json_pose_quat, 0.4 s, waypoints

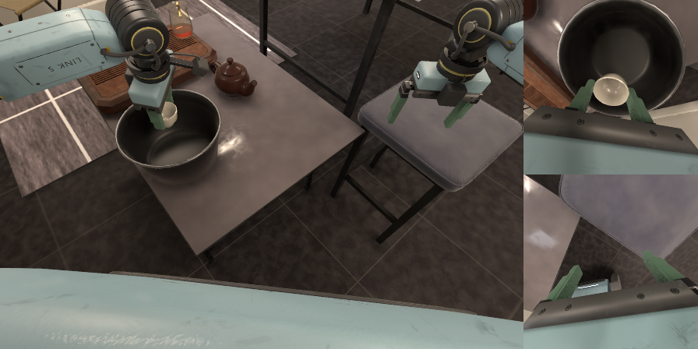R 533 -289 154, 0 0 -100, 0 -100 0, 110. L 489 261 162, 15 17 -97, -99 2 -14, 57. Camera 90 7 579, 53 6 -85, 10 -99 0
{"right": {"position": [0.533, -0.289, 0.154], "rotation": [0.000, 1.000, 0.000, 0.000], "gripper": 0.110}, "left": {"position": [0.489, 0.261, 0.162], "rotation": [0.113, -0.701, 0.704, 0.009], "gripper": 0.057}}

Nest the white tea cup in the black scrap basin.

{"left": {"position": [0.489, 0.259, 0.093], "rotation": [0.112, -0.701, 0.704, 0.009], "gripper": 0.051}}
